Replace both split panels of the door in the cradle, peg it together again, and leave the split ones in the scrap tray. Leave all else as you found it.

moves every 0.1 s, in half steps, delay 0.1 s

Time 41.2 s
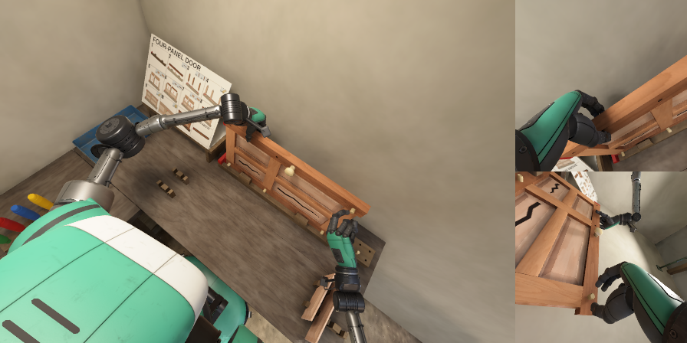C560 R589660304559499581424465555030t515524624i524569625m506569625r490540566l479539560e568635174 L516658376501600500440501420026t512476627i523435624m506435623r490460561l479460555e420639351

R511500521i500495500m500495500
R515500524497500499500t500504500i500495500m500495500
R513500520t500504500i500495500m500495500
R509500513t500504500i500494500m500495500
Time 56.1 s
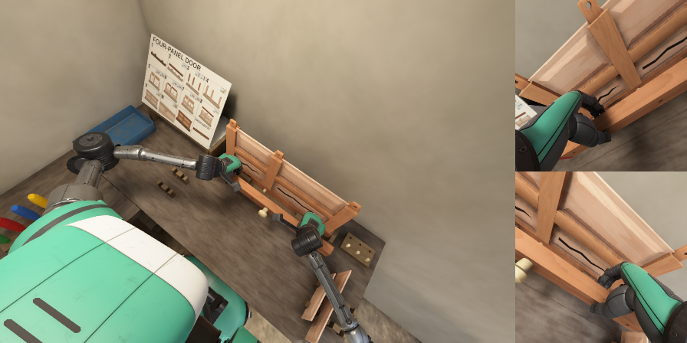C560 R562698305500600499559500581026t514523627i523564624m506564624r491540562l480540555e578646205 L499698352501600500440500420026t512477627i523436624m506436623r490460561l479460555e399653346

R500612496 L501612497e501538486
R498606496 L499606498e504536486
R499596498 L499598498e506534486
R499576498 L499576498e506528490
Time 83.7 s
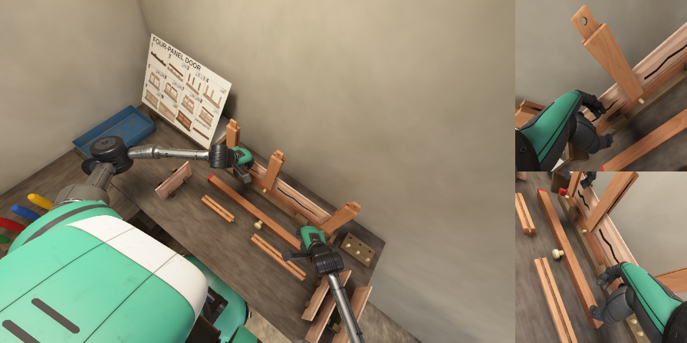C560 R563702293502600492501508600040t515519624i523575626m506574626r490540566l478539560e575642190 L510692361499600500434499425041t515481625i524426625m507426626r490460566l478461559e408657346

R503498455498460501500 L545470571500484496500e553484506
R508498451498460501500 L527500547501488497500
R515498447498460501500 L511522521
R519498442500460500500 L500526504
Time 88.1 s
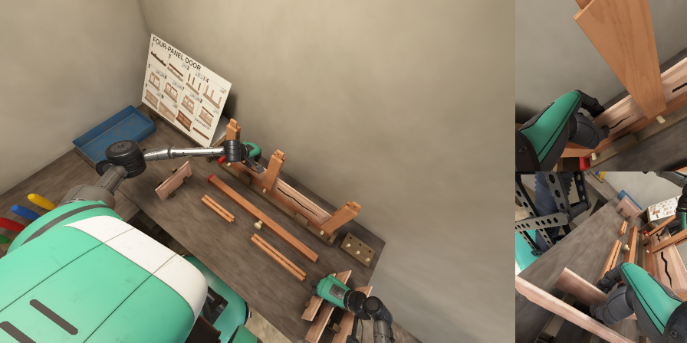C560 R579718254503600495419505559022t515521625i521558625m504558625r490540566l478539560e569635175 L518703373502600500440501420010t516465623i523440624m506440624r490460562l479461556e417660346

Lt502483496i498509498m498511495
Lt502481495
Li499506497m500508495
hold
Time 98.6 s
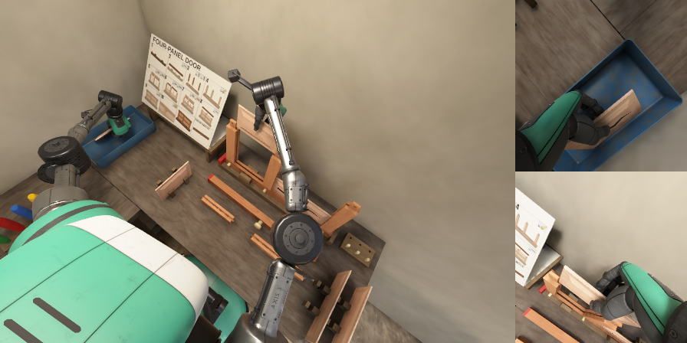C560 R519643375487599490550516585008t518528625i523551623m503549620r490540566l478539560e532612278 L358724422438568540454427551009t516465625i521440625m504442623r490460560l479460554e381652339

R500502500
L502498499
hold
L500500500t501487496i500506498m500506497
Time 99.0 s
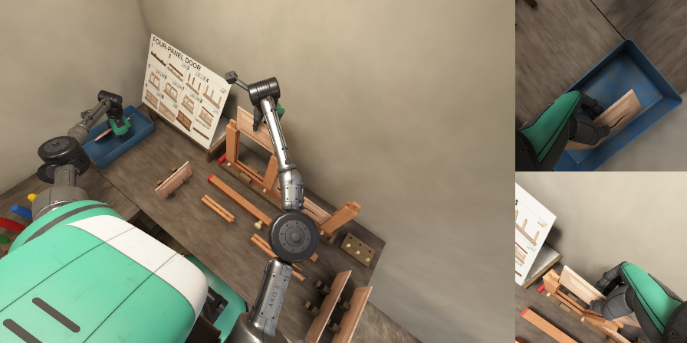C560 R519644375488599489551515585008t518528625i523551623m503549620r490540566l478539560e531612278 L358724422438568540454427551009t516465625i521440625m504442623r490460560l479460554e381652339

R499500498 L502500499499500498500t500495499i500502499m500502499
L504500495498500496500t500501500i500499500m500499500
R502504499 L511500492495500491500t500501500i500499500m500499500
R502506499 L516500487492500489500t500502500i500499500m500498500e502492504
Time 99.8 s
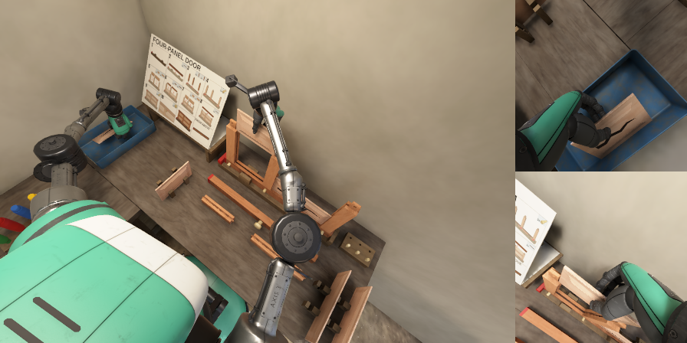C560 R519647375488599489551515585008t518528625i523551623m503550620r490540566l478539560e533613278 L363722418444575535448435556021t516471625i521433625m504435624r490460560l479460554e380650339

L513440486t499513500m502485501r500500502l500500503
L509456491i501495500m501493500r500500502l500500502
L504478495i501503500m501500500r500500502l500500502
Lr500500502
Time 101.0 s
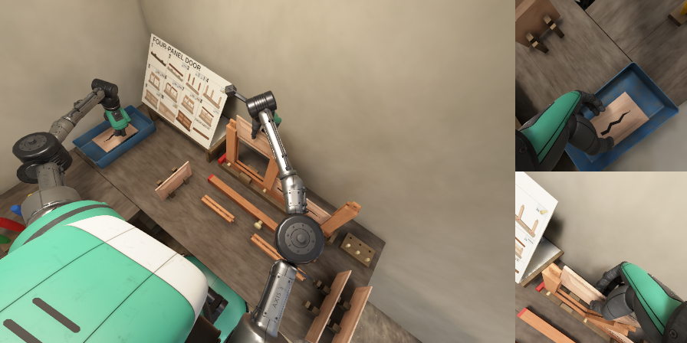C560 R519657375489599489551515585008t518528625i523551623m503549620r490540566l478539560e535616278 L365711416445575535448435556051t515486624i524420625m506420625r490460566l478461559e373644336

R502592499
R501592497
R499592498
R501592497498500501500
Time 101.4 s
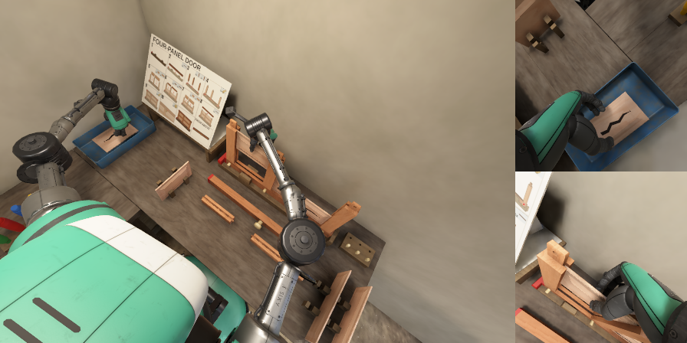C560 R519676375488599489550515585008t518528625i523551623m503549620r490540566l478539560e539625277 L365711416445575535448435556051t515486624i524420625m506420625r490460566l478461559e373644336

R502590499
R502586499
R501576497e497550499
R501554497e497544499
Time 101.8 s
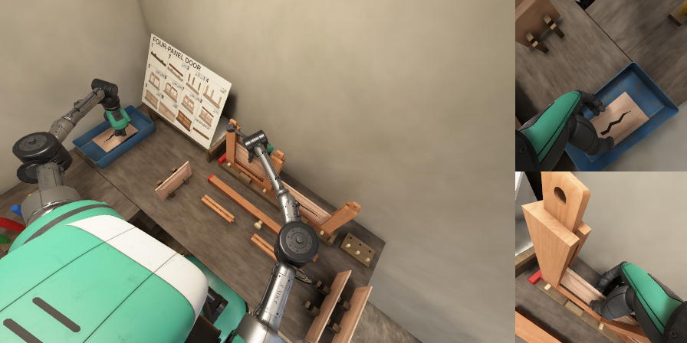C560 R519695375488599488550516585008t518528625i523551623m503549620r490540566l478539560e539635278 L365711416445575535448435556051t515486624i524420625m506420625r490460566l478461559e373644336

R502536499e496530500
R502524499
R501518497
hold
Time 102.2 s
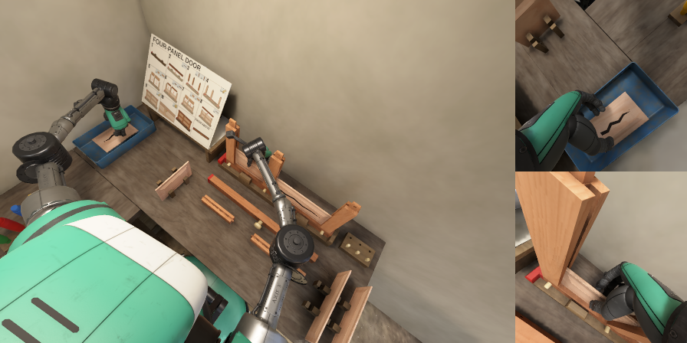C560 R518702376488599489550516585008t519527625i523551622m504549619r490540566l478539560e538642278 L365711416445575535448435556051t515486624i524420625m506420625r490460566l478461559e373644336

hold
L503498501
hold
hold
R503508496500502500500
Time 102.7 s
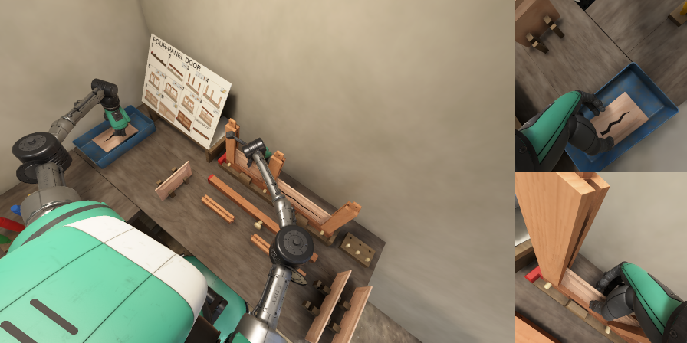C560 R519702375488599489550516585008t519527625i523551622m504549619r490540566l478539560e538642278 L365711416445575535448435556051t515486624i524420625m506420625r490460566l478461559e373644336

R503504496501504502500
R500504496502504504500
R500504496502502504500
R500506496502500504500
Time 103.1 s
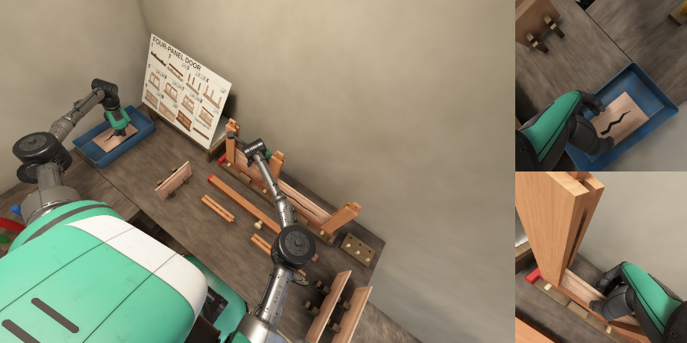C560 R519702375486599490551515585008t519527625i523551622m504549619r490540566l478539560e539642277 L365711416445575535448435556051t515486624i524420625m506420625r490460566l478461559e373644336

R500508496502500504500
R500510496
R501512497501498502500
hold
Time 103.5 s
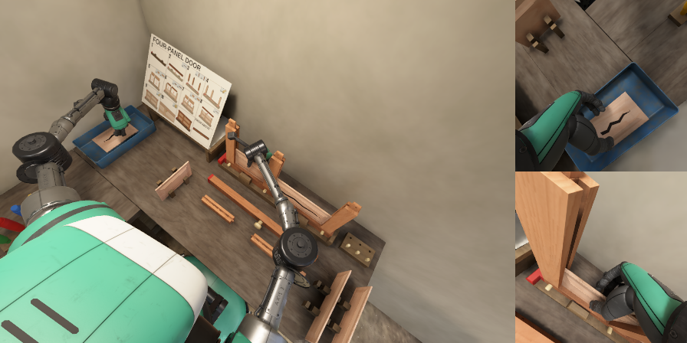C560 R519702375485599492550515585008t519527625i523551622m504549619r490540566l478539560e541642277 L365711416445575535448435556051t515486624i524420625m506420625r490460566l478461559e373644336

R501512497498498501500
R501512497498498501500
hold
hold
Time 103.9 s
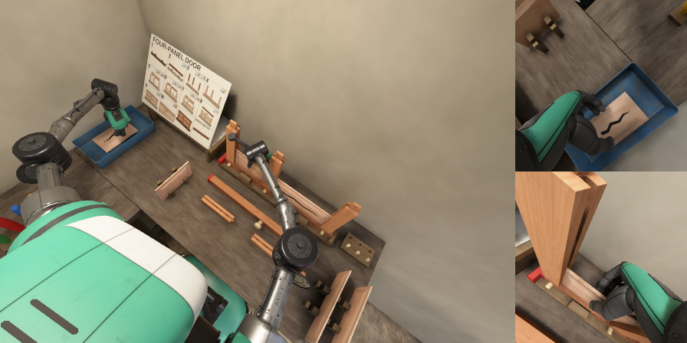C560 R519703375484598491549515586008t519527625i523551622m504549619r490540566l478539560e541643276 L365711416445575535448435556051t515486624i524420625m506420625r490460566l478461559e373644336

hold
R499502498t500520494i498492496m501494496 L516496492499498498500t500497500i500503500m500502500
Rt500507499i499497499m500498499 L535490481t500495500i500508500m500508500
R500500500t500499500i500501500m500501500 L561484470501496497500i500505500m500506500
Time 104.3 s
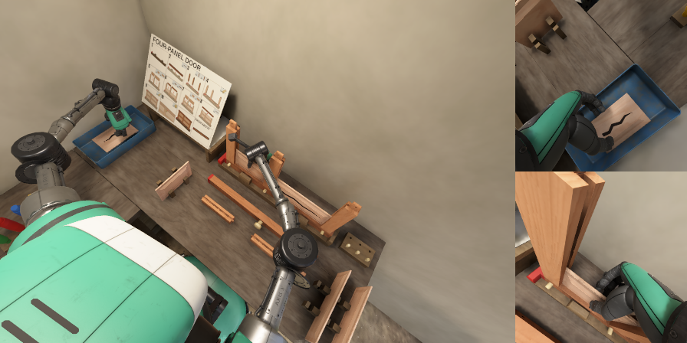C560 R519703375484598491549515586008t519527625i523551622m503549619r490540566l478539560e541643276 L368710415445576535447436555048t515485624i524422625m506422625r490460566l478461559e373644335

R500496500t500499500 L578478459503492496500t500496500i500505500m500504500
R503482501t500499499i500502500m500502500 L590474452502492495500t500496500i500504500m500504500
R504460503t500498499i500502500m500503500 L595474449502492495500t500496500
R500434500502496499500t500496500i501508501m499507502 L599476447502490495500t499500500i499500500m500499500
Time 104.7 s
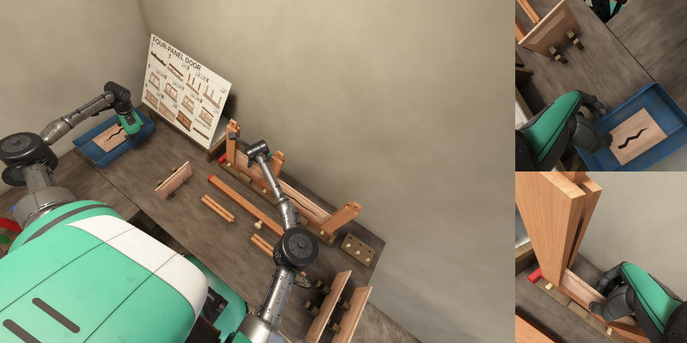C560 R519701375484598491549516586013t519524625i523553622m503551619r490540566l478539560e541643276 L385706406445577533443437552036t515479625i524429625m506429625r490460566l478461559e368640332

R489422492503492501500t498496499i501513502m500513504 L598476446502490495500t500492498i499503499m500503499r500500499l501500499
R464426474505480504500t497499499i501513502m501514504 L597478444501490493500t500498500i500501500m500501500r500500501l501500500
R440440455507470505500t497501499m502511503e543476475 L597482444501488493500t501494499i500503500m500503500r500500499
R441452441506464503500t498502500i500504501m503506502 L596484442501486493500t501488498i500506499m500505499r500500497l500500498
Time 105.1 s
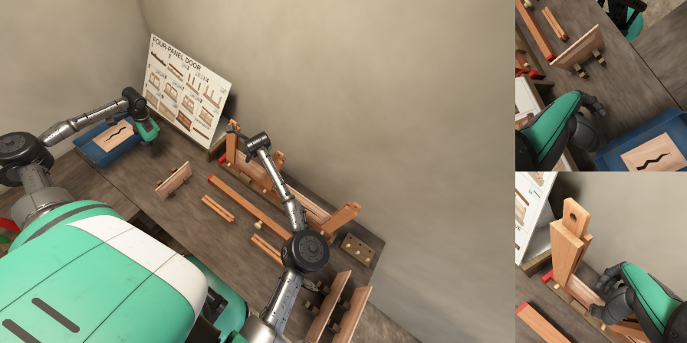C560 R514686372483598492539514591029t516522624i524566624m504565623r490540566l478539560e545637274 L405701395446578531437438547029t515475624i523431625m506431625r490460566l479461559e366639331

R455460433506464503500i500502501 L595486440501486493500t500502501i500499501m500499501r499500500l500500501
R477468426505462502500m501502501 L594488439500486491500t499505501i500497501r500500501l500500501
R498476420505462502500t500501500 L594490439500486491500
R522486414504462500500 L593492437502484490500m500499500e519510515
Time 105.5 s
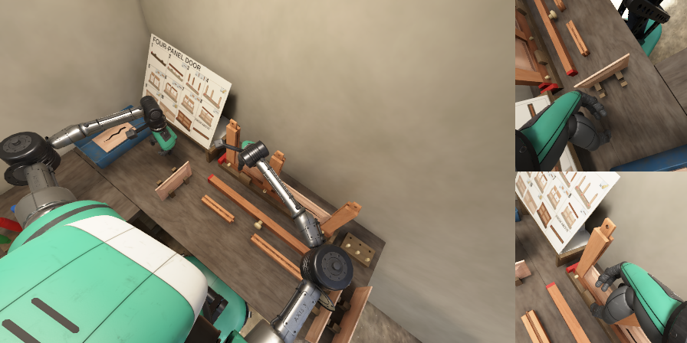C560 R506679358485599493514509599031t515523624i524569626m506569625r490540566l478539560e556635266 L425698382447581526429441539029t515474624i523431626m506431625r490460566l479461560e368641332

R541496410503464496500 L592494435502482492500e525512518
R556504409502466495500 L591498433500482491500
R565510413502468495500e555506403 L589502433500482491500
R574514418502472495500e547504400 L589502433502480490500
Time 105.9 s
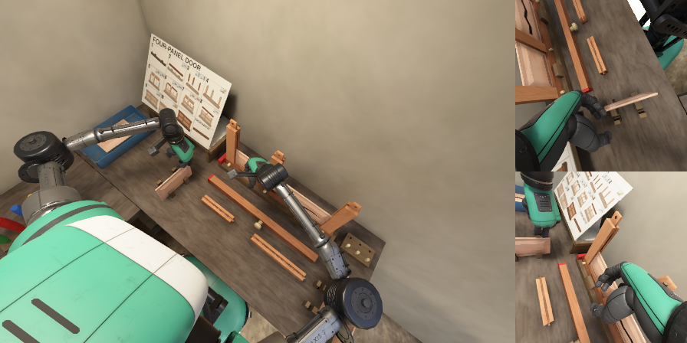C560 R516678339489599493489506599031t515524624i524569626m506570625r490540566l478539560e569637250 L445698368450584520421446530031t515476624i523430626m506430625r490460566l479461560e374644336

R579516422502474495500 L588504431501480488500
R580518424501476493500 L587506429501478488500
R578518425501478493500 L585508430501478488500
R576520421500478496500 L588508431501476488500
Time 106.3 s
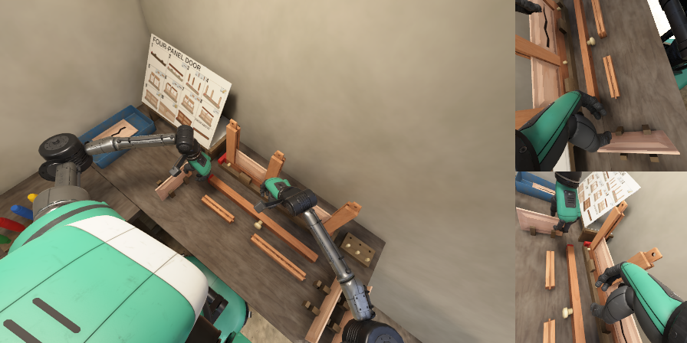C560 R532681323495600493471505596031t515524624i524569626m506570625r490540566l478539560e577638229 L463699353453587514414452516031t515476624i523430626m506430625r490460566l479461560e382650340

R575520419500478496500 L590506434502476487500
R575520419502478495500 L592504440502474487500
R572520419503478496500e495492410 L595500445501472486500e576528512
R570520418501478497500 L599496452503472485500e584524510
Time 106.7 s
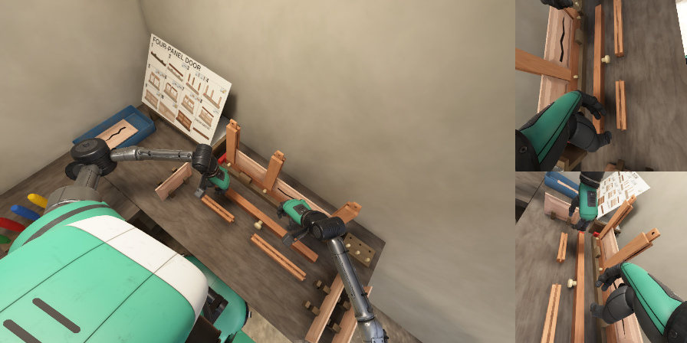C560 R548685306499600494456505590031t515524624i524569626m506570625r490540566l478539560e579640209 L483700339459591507409459500031t515476624i523430626m506430625r490460566l479461560e396658343

R569520416501478497500 L603494459503470485500e589522505
R568522414501478497500 L605492467503468485500
R567520412502478499500 L608488472505468484500
R564520412502478499500 L608484481505466484500
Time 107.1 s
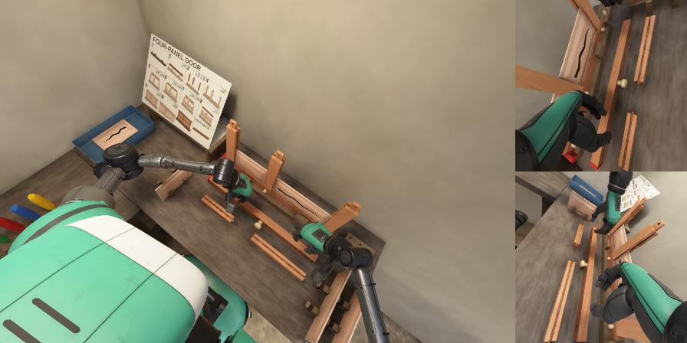C560 R562690288501600496443504582031t515524624i524569626m506570625r490540566l478539560e576637191 L505699331468595500407469478031t515476624i523430626m506430625r490460566l479461560e415663345

R563522410500478500500 L607482488505466484500
R560522409500480500500 L607478497505466484500
R559522410500480500500 L608478504506464481500
R558522408501480502500 L608474511506464481500
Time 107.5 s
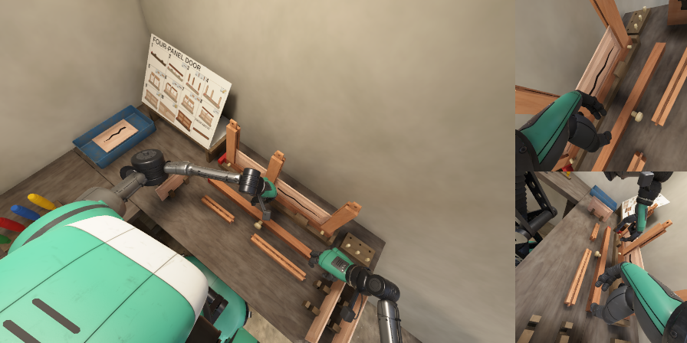C560 R575694269501600497431503572031t515524624i524569626m506570625r490540566l478539560e570635178 L529695329479598497413480455031t515476624i523430626m506430625r490460566l479461560e435664341

R556524409501480502500 L606472516507464483500
R552526414501480502500 L605470523507464483500
R546530424501482502500 L603470527507466483500e581464464
R528532451 L598472527505466484500e574458461
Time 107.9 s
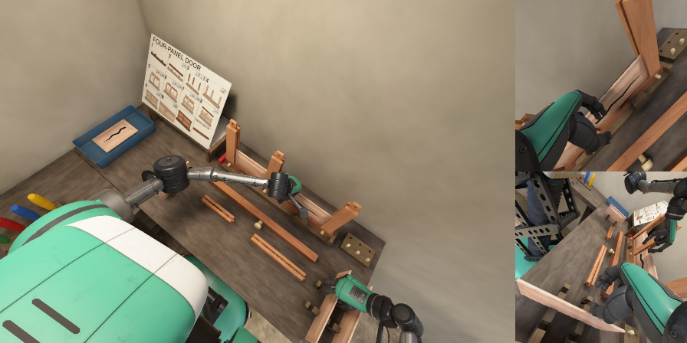C560 R586699251499600499421500562031t515524624i524569626m506570625r490540566l478539560e566632171 L552690332492600497426492433031t515476624i523430626m506430625r490460566l479461560e454660335

R511532478498496501500 L587480524506468486500e566448463
R503520496 L557502517505480488500e543456479
R500508500 L528520515503490494500e517476493
R498500501 L507520510e502494499
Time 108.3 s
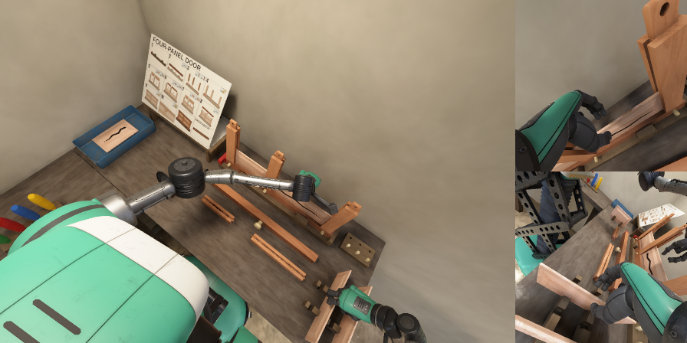C560 R589705246499600499420499559031t515524624i524569626m506570625r490540566l478539560e566632171 L568688335500600499439500421031t515476624i523430626m506430625r490460566l479461560e467651327

hold
hold
hold
R500508500500498500500t500503500i500496500m500497500 L500508500t500497500i500504500m500503500
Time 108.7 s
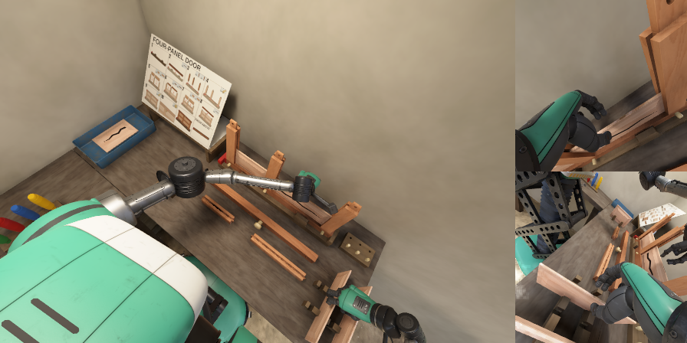C560 R589705246499600499420500559031t515524624i524569626m506570625r490540566l478539560e566632171 L568690336501600499440500420031t515476624i523430626m506430625r490460566l479461560e468650327

R501518502t500505500i500495500m500495500 L501518497500498500500t500495500i500505500m500505500e498498501
R501528502 L501532497t500498500i500502500m500502500e499494503
R500536500t500504499i499497499m500498499 L500538500t501492499i500504499m500504499r500500499l500500499e497494504
R500540500t501512497i499493498m500495498r500501498l501501498 L499542503t500499500i500501500m500502500r500500501l501500500e499496503
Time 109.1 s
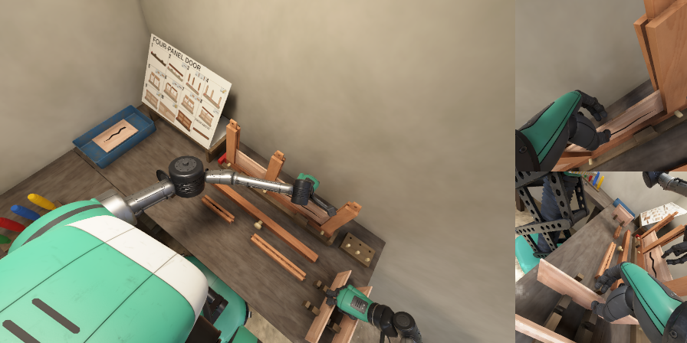C560 R589709247499600499419500559022t515528624i524565626m506565625r490540566l478539560e567633172 L568695336501600499441500420024t515472624i523434626m506434625r490460566l479461560e468649327

R500538500t500501500i500499500m500499500r500501500l501500500 L500540500t500495499i500504499m500503499r499500500l500500499e501492502
R499530498t500505499i500497500m500497500r500500499l500500499 L500532500t501488496i499507498m500506498r500500497l500500498e500498500
R500518500t499495502i500504501m500502501r500500501l500500501 L500520500t500501500i500499500m500499500r500500501l500500501e500498500
R500508500 L500512500t500505501i501497501m500498501r500500501l500500501e500498500
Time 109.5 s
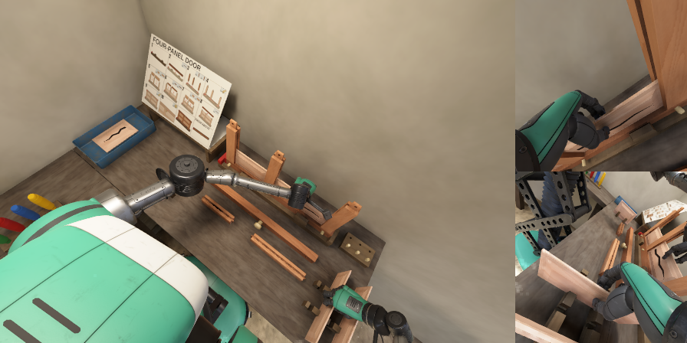C560 R589717246499600499419500559014t516533623i524561625m506562624r490541565l479539559e568635174 L568702336501600499441500420011t516465623i523439624m506439624r490460564l479461558e468648328

R500504500t499496501r500500501 Lt499507502i501496501m500497502
Rt500498500 Lt500503501i500499500m500499501
hold
Lt501492500i497506500m498507500
Lt503480496i498510498m498512495
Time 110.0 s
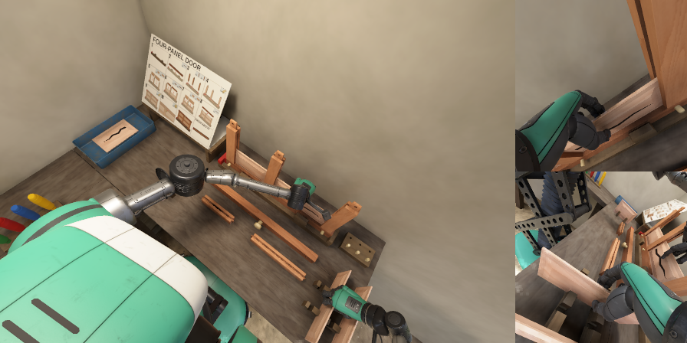C560 R589717247499600499419500559021t515529624i523565625m506564625r490540565l479539560e568635174 L568703336501600499441500420021t515472624i523436625m506435626r490460565l478461560e468648328

Lt503479495i498511497m499512495
Rr500499501 Lt503476491i499512495m500512494
Lt504473489i499512495m500512494
Rr500500502
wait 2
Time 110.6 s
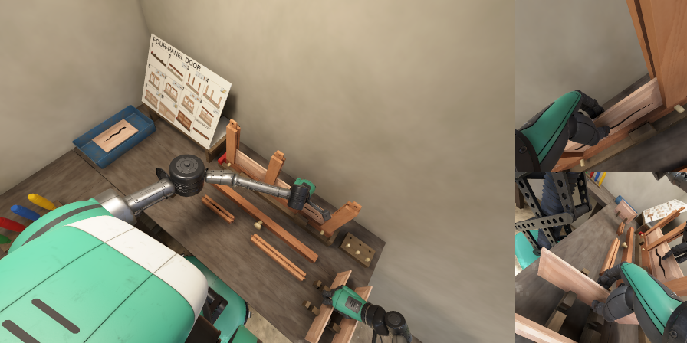C560 R589717247499600499419500559021t515529624i523565625m506564625r490540566l479539560e568635174 L568703336501600499440500420009t516464624i522441625m503441625r490460565l478461560e468648328

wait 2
Rt502516498i498491499m498489496
Rt503520496i498489497
Rt503520495i498489497m499490496
Rt504525490i498488495m500489495
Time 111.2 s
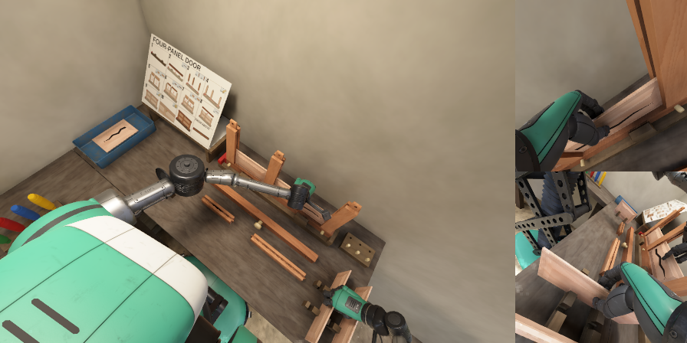C560 R589717247499600499419500559010t516535624i522560625m504560624r490540566l479539560e568635174 L568703336501600499440500420009t516464624i522441625m503441625r490460565l478461560e468648328

Rt504526489m501489494
Rt504525490
hold
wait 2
R498494501 L500488500
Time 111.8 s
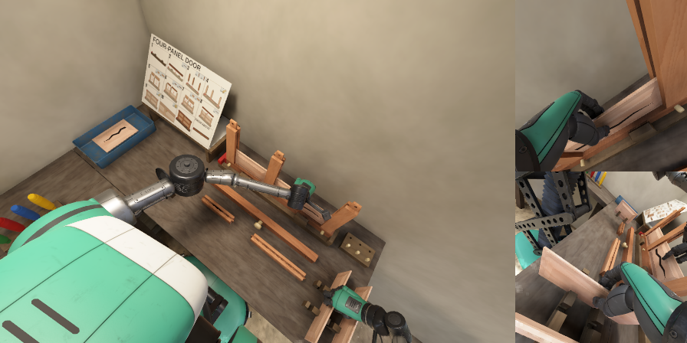C560 R589717246499600499419500559009t516537624i521560625m504560623r490540566l479539560e568635174 L568703336501600499440500420009t516464624i522441625m503441625r490460565l478461560e468648328

R498486501 L500470500
R499480503 L500446500
R498476501 L498428501
R498470501 L497414499e500446509
